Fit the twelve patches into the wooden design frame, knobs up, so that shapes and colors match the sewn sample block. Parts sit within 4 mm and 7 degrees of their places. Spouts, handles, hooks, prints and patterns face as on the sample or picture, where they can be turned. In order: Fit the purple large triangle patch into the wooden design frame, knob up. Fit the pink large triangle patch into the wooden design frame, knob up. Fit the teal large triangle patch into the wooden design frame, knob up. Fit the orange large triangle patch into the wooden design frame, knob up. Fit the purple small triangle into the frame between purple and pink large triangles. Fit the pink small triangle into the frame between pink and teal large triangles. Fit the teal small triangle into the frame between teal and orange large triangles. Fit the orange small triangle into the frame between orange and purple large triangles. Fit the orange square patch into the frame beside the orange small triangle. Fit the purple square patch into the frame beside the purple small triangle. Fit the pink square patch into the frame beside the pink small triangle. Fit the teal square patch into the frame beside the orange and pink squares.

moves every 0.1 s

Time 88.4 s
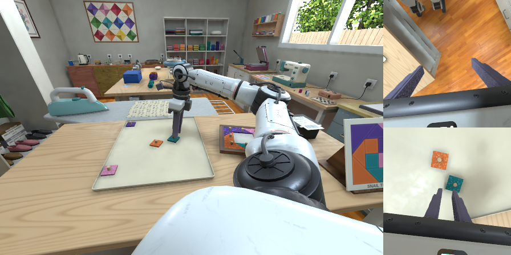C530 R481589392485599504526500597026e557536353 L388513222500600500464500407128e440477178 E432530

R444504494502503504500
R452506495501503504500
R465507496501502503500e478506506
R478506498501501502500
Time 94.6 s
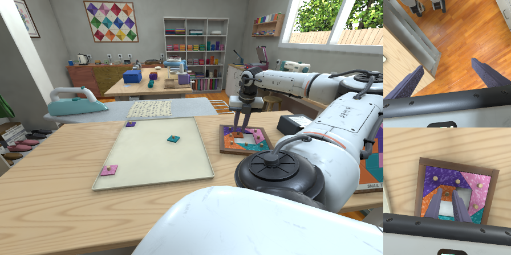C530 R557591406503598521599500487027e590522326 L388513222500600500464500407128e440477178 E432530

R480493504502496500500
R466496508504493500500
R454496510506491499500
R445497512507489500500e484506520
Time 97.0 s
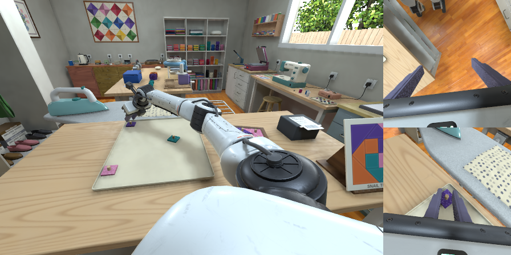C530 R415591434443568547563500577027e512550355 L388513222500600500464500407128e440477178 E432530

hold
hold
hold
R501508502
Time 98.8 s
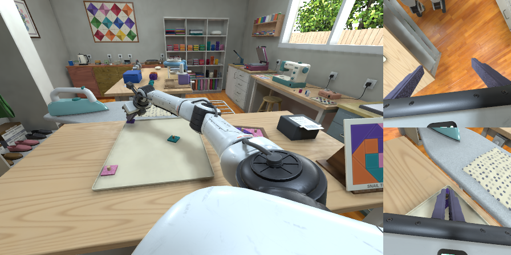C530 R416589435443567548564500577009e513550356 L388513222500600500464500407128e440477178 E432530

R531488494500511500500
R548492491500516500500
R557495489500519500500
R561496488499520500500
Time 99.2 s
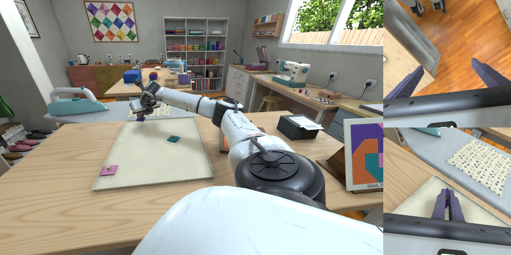C530 R435585432455566560580500560009e532547358 L388513222500600500464500407128e440477178 E432530

R562498487499521499500
R563499487499521499500
R563499488499521500500
R563499488499521500500
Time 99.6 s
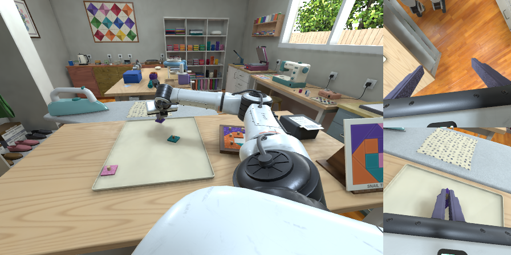C530 R463584426476566571595501532009e550541355 L388513222500600500464500407128e440477178 E432530

R563501487499521499500
R563501487499521499500
R564501488499522499500
R564501487499522499500
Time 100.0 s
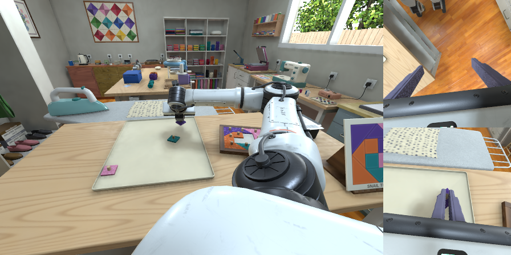C530 R490583421499567575600501501009e563533350 L388513222500600500464500407128e440477178 E432530

R563501487499521499500e524489486
R563501487500521499500
R564502487500522500500
R564502486499522500500
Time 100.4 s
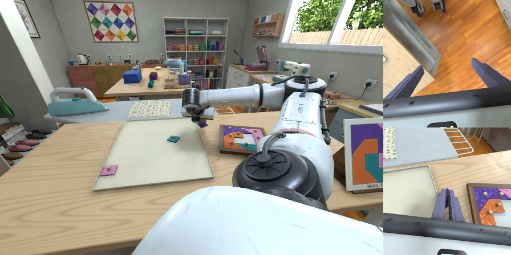C530 R519584415523566571595501469009e573527344 L388513222500600500464500407128e440477178 E432530

R563502486499521499500
R562502486499521499500e517492484
R562503487499521500500
R561504487500521500500
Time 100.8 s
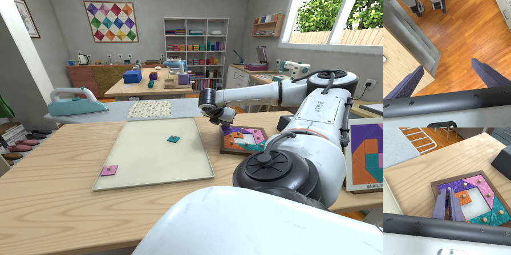C530 R547585410544567560580501440009e582523336 L388514222500600500464500407128e440477177 E432530

R555503488500519499500
R546503489499516500500
R534503492500512500500
R522503495500508499500e505501495
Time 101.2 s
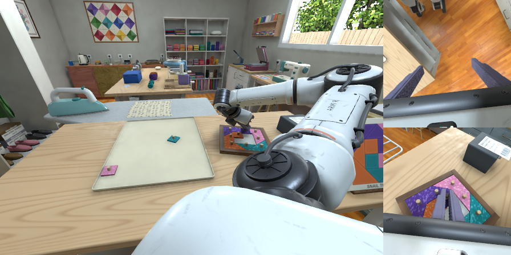C530 R567587405557567547563501423009e586519330 L388514222500600500464500407128e440477177 E432530

R510501498
R503500500
hold
hold
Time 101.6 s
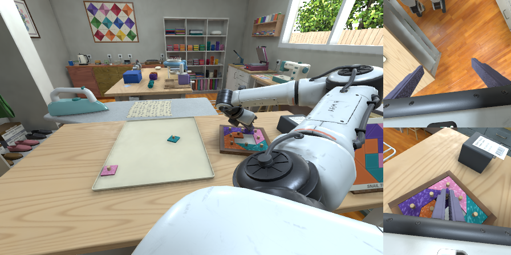C530 R570587405559567545561500421009e587520330 L388513222500600500464500407128e440477178 E432530

R500506500500501500500
R500512500
R500510500
hold
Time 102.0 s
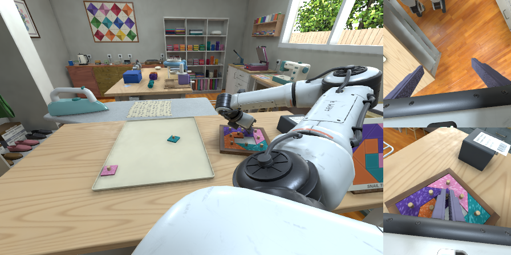C530 R571590405560566545560500420009e586520331 L388513222500600500464500407128e440477177 E432530

hold
hold
hold
R500505500
R500508500500499501500
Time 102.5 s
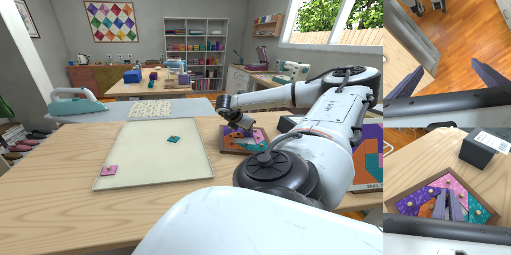C530 R570592405559567545560500420009e586521331 L388513222500600500464500407128e440477178 E432530

R501507501
hold
R501502501
R500501501500500500518
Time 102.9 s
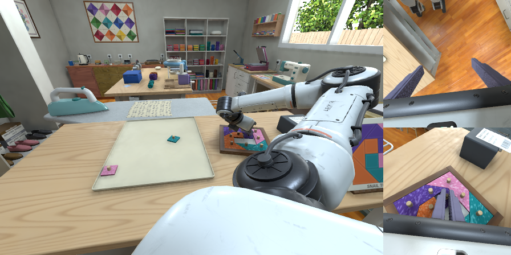C530 R571593405559567545561500421009e586521331 L388513222500600500464500407128e440477178 E432530

hold
R500500500
hold
hold
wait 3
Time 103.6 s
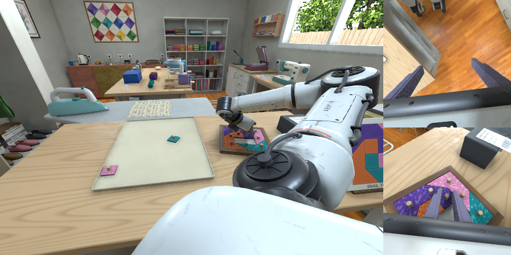C530 R571593405559567545561500421027e586521331 L388513222500600500464500407128e440477178 E432530

R500491500
R499483499
R492486496499495500500
R481493494498490501500
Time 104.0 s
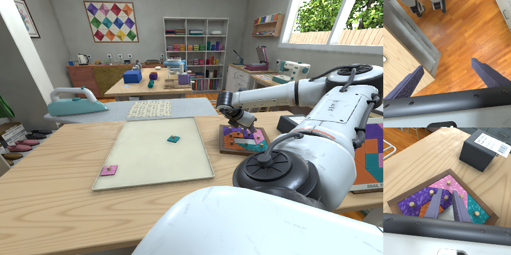C530 R569588404557567547563500422027e587519329 L388513222500600500464500407128e440477178 E432530

R469496490497484503500
R457497485496478504500e510500487
R449498481495473504500
R444500480494471504500
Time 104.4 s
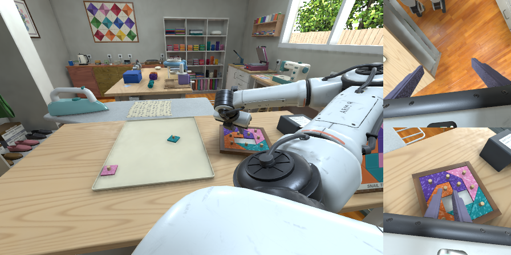C530 R551587398537573558585500447027e590519324 L388513222500600500464500407128e440477178 E432530

R442501479493470503500
R441501479493469503500
R441501479493470502500
R441501478492470501500
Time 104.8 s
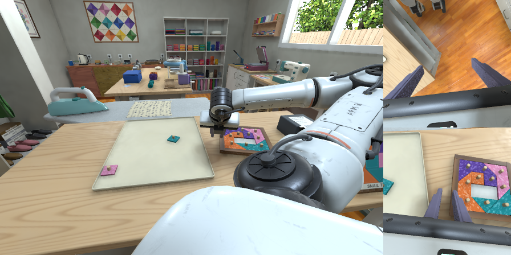C530 R525587388506580560600499490027e591519324 L388513222500600500464500407128e440477178 E432530

R441501478492469500500e493509514
R441501478493469500500
R441501478493470499500
R442501478493470498500
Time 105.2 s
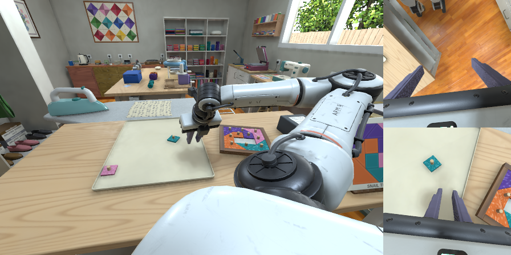C530 R499587378482586548593499537027e585523333 L388513222500600500464500407128e440477178 E432530

R442501478493469497500
R442501477494469496500
R443501477494470495500
R443501477495470495500
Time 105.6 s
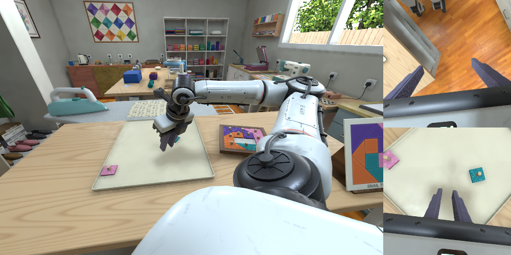C530 R473588367470592527566499575027e568530347 L388513222500600500464500407128e440477178 E432530

R443501477496469495500
R443501477497469494500
R443502477498470494500e430526517
R444503477498470494500e429521508
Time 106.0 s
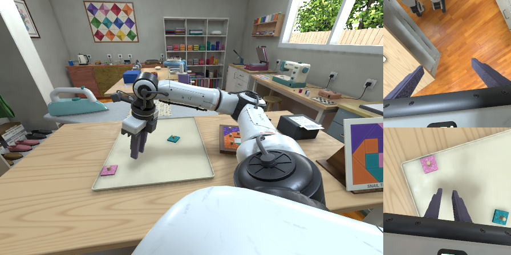C530 R448588357472596507525500597027e540543357 L388513222500600500464500407128e440477178 E432530

R449505479499473495500e434516501
R457509482500477495500e445511496
R468508488501483497500
R480506492501489498500
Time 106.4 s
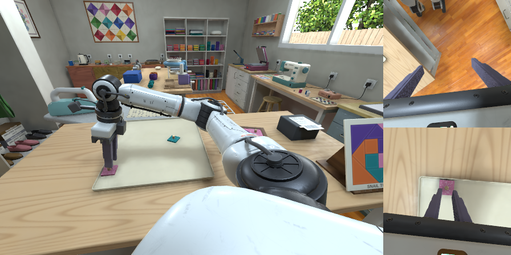C530 R429592349479598497489501599027e515549356 L388514222500600500464500407128e440477177 E432530

R491503496501495500500
R497501499
hold
R500500500500500500500
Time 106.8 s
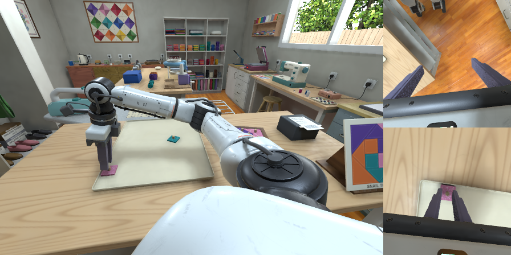C530 R427592348480598497485500599027e512549356 L388513222500600500464500407128e440477177 E432530

hold
R500501500
R501508501
R501514502500500500481
R500511501
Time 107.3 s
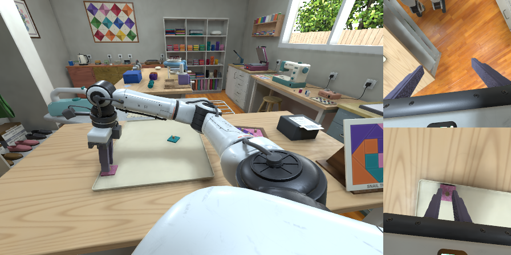C530 R427596348480598497485500599027e513550356 L388513222500600500464500407128e440477177 E432530

R500505500
R500501500
hold
hold
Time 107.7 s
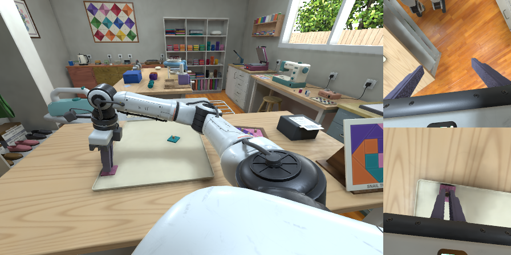C530 R427597348480598497485500599010e513551356 L388514222500600500464500407128e440477178 E432530

hold
R500500500500501500497
hold
hold
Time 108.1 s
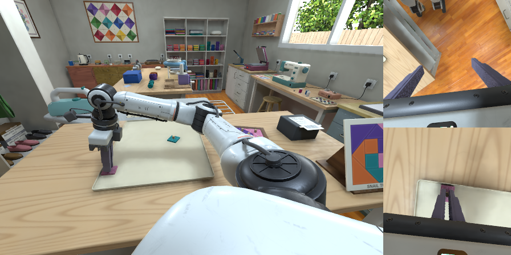C530 R427597348480598497485500599009e513551356 L388513222500600500464500407128e440477177 E432530

R500490500
R501481500
R506481502
R515485505
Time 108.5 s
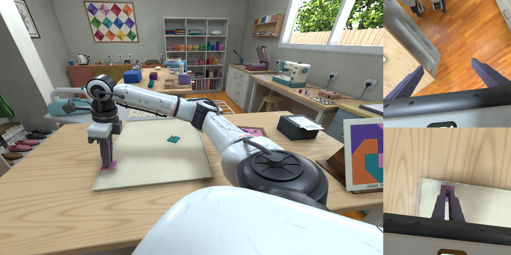C530 R429590349479598497485500599009e513549356 L388514222500600500464500407128e440477178 E432530

R535488511500502500500
R552491516499503500500
R560495518499503500500
R562497518500504500500
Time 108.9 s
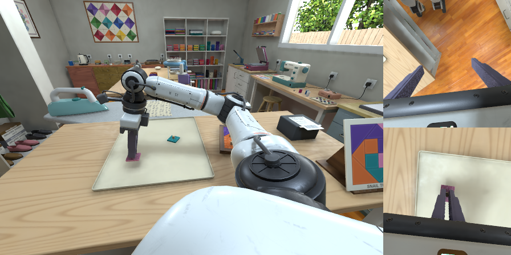C530 R452587356479598498490500600009e534545358 L388513222500600500464500407128e440477177 E432530

R561497519500504499500
R561498519500503499500
R561499518499503500500
R562499518499504500500e555476471
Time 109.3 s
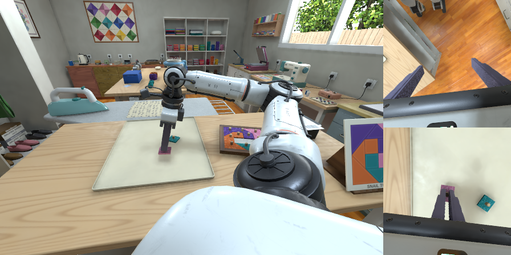C530 R479586365479598499496500600009e563533351 L388514222500600500464500407128e440477177 E432530

R562500519500504499500
R561500519500503499500
R561500519500503499500
R561500519500504500500e531492467
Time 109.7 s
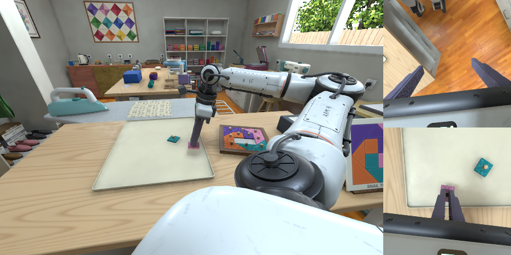C530 R506586373479598500501500600009e583525336 L388513222500600500464500407128e440477178 E432530

R561501519500504499500e526497470
R561502519500504499500e521499473
R561502519500503499500e517500476
R561502519500503499500e513500480
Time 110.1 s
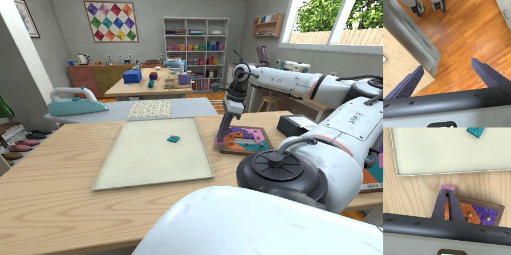C530 R534586382479598501506500600009e593525323 L388513222500600500464500407128e440477178 E432530

R560502519500504499500e510502484
R559503519500504499500
R554504517501503499500
R547504514501502499500
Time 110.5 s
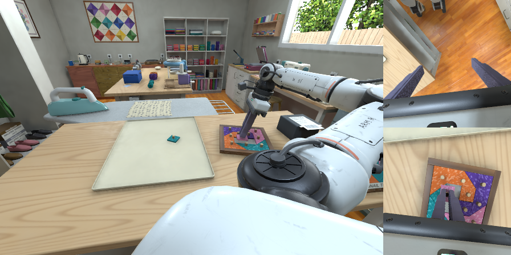C530 R559588390479598502512500599009e597526318 L388513222500600500464500407128e440477178 E432530

R534503510500502499500
R521503507
R509502504
hold
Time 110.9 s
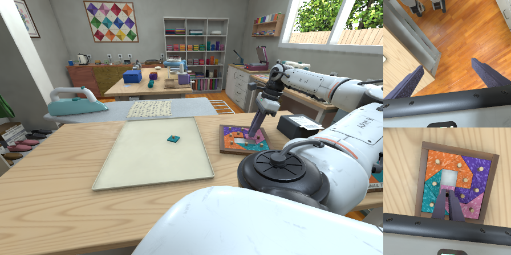C530 R567589393479598502513500599009e597526318 L388513222500600500464500407128e440477178 E432530

R500500500
hold
R500501500500501500500
R501506500
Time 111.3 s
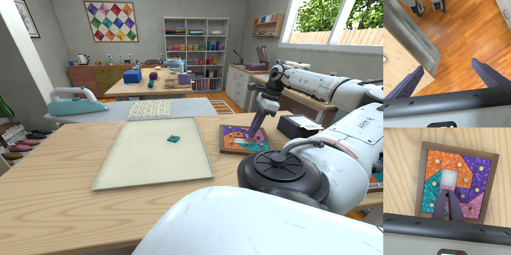C530 R567589393479598502514500599009e597526318 L388513222500600500464500407128e440477178 E432530

R501511500501501500500
R501512500
R500510500
R500506500
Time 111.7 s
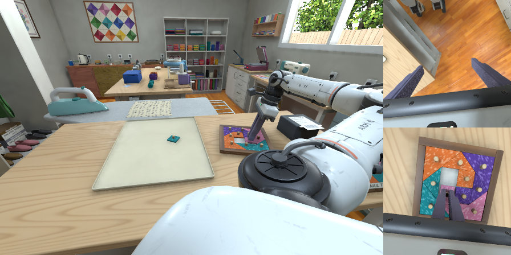C530 R567594393479598503514499599009e597528317 L388513222500600500464500407128e440477178 E432530

R501504499
R502502499
R501501500500500500518
hold
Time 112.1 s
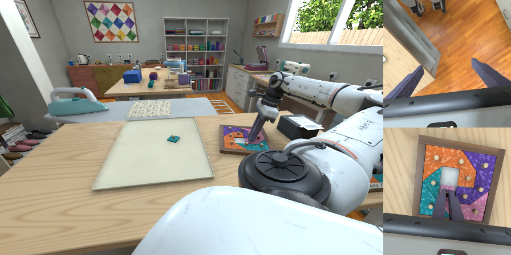C530 R568595392479598503514500599013e598528317 L388513222500600500464500407128e440477178 E432530

hold
hold
hold
hold
R500491500
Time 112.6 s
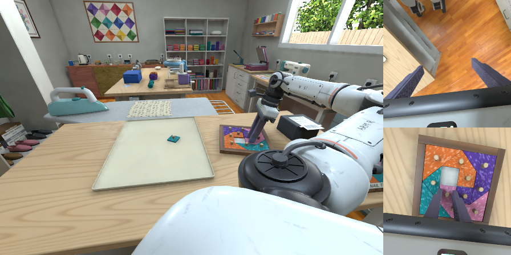C530 R568595392480598503514500599027e598528317 L388513222500600500464500407128e440477178 E432530

R498483500
R492486500499501500500e498497503
R483492501499502499500e497499505
R470495503499502498500
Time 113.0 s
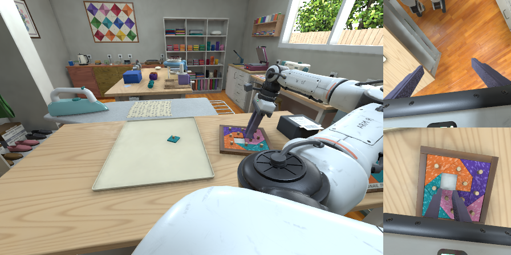C530 R562589393481598503516500599027e596527318 L388513222500600500464500407128e440477178 E432530

R460496504499503497500
R451498504500504497500
R447500505500504496500
R446501505499505496500e478500529
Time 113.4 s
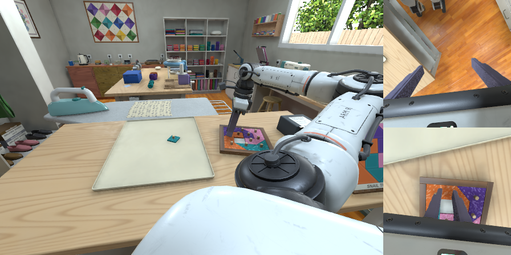C530 R540588395487599503522500598027e590523327 L388513222500600500464500407128e440477178 E432530

R445501505499505497500e475505531
R446500505499504497500
R446500505499504497500
R445501505499505497500
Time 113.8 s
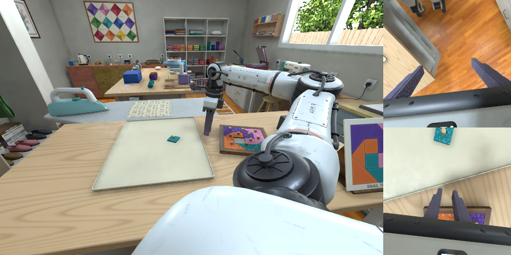C530 R515589396492600502529500596027e577526341 L388513222500600500464500407128e440477178 E432530

R445501505499505497500
R446502504499504497500
R447504505499504497500
R452506504499504497500
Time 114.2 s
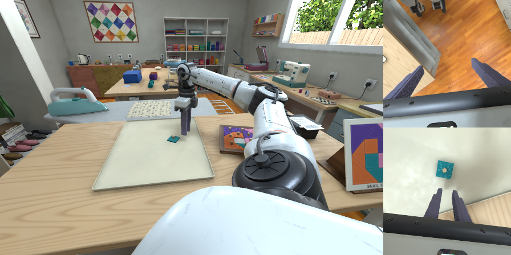C530 R492590398497600500535501594027e556537354 L388513222500600500464500407128e440477177 E432530

R458508503500503497500
R469507503500502498500
R480506502500502499500
R491504501
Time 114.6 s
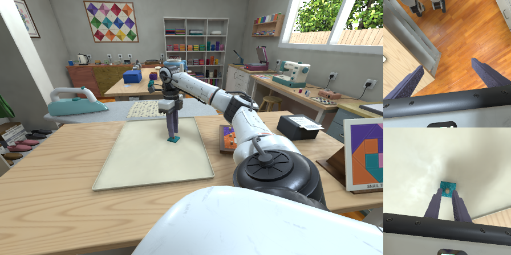C530 R480593399500600499539500592027e539545358 L388513222500600500464500407128e440477177 E432530

hold
R500500500
hold
R500501500
R501508501
